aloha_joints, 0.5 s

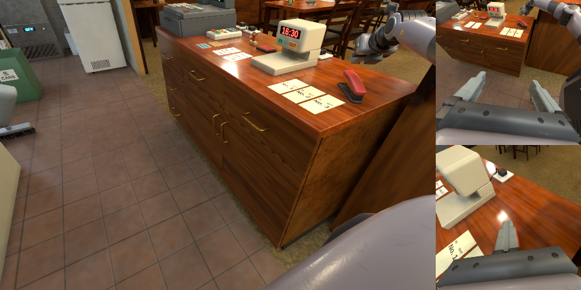R joints 105 66 -110 32 -84 40 1, 542 -794 268, 64 -47 -61, -58 -81 1, 0. L joints 89 34 -40 118 -84 80 7, 364 37 446, 29 -77 -57, -96 -23 -18, 94. Torso joints 196. Camera 133 -42 506, 67 -38 -64, -49 -87 0
[1.556, 0.588, -0.702, 2.068, -1.460, 1.404, 0.118, 1.00, 1.840, 1.157, -1.913, 0.563, -1.457, 0.699, 0.018, 0.00, 0.196]

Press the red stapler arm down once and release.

[1.555, 0.588, -0.702, 2.067, -1.460, 1.403, 0.118, 1.00, 1.796, 1.167, -1.912, 0.582, -1.451, 0.658, 0.036, 0.00, 0.196]
